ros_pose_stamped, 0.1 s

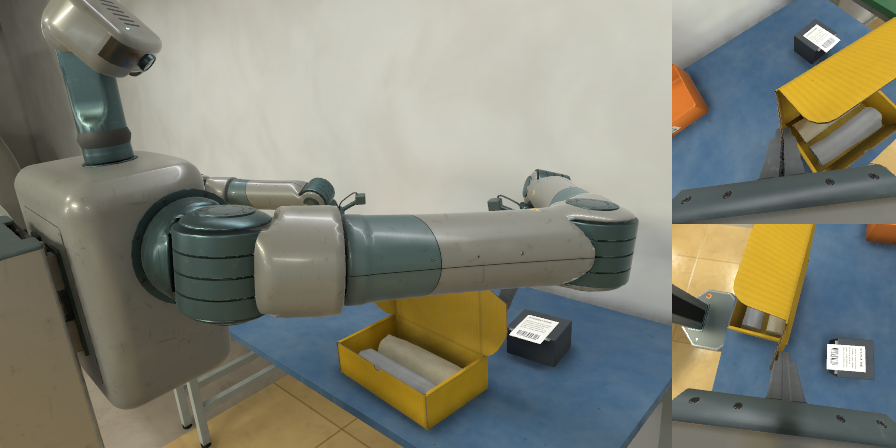R 702 -182 230, -8 30 -95, 100 4 -7, 0. L 672 173 210, 39 -22 -89, -50 -87 0, 3. Base. Camera -156 -707 751, 61 73 -31, 74 -66 -11
right_pose: {position: {x: 0.7024, y: -0.1821, z: 0.2297}, orientation: {x: -0.689, y: -0.707, z: -0.082, w: 0.137}}
right_gripper: {position: 0.0000}
left_pose: {position: {x: 0.6718, y: 0.1729, z: 0.2104}, orientation: {x: 0.940, y: -0.251, z: 0.225, w: 0.058}}
left_gripper: {position: 0.0028}
base: {forward: 0.0000, left: 0.0000, turn_left: 0.000}

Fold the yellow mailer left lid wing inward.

right_pose: {position: {x: 0.6950, y: -0.1721, z: 0.2295}, orientation: {x: -0.686, y: -0.706, z: -0.096, w: 0.144}}
left_pose: {position: {x: 0.6667, y: 0.1613, z: 0.2114}, orientation: {x: 0.961, y: -0.147, z: 0.231, w: 0.037}}
left_gripper: {position: 0.0037}
base: {forward: 0.0000, left: -0.0001, turn_left: 0.000}
